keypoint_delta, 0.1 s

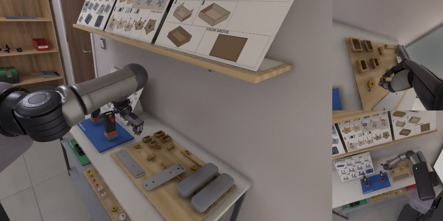R -113 559 794, 0 100 0, 92 0 -38, 2, tips 13 29 105, 14 48 106, 6 37 56, -9 35 49. Base. Camera 655, 3 47 88, 100 -5 0

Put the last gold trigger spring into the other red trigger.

R499501503504500498496500502t501508498i501492497m500500500r500500500 B527528501
